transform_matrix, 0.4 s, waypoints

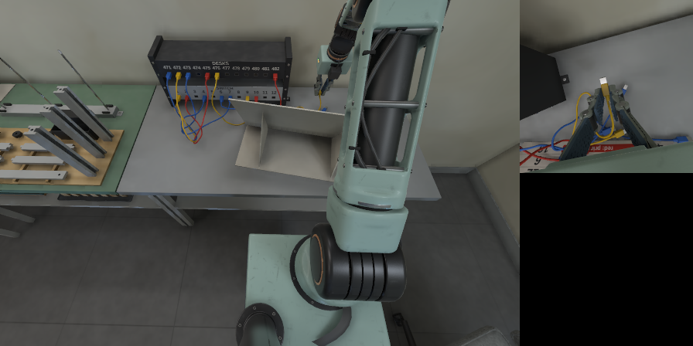R 657 -76 859, 28 0 -96, 3 -100 1, 13. Base. Camera -14 137 1405, 49 1 -87, 3 -100 0
matrix: 0.960 0.027 0.280 0.657 0.028 -1.000 0.002 -0.076 0.280 0.006 -0.960 0.859; gripper: 0.013
base: 0.000 0.000 0.000

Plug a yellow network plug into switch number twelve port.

matrix: 0.962 0.030 0.271 0.596 0.029 -1.000 0.007 0.020 0.272 0.001 -0.962 0.876; gripper: 0.000
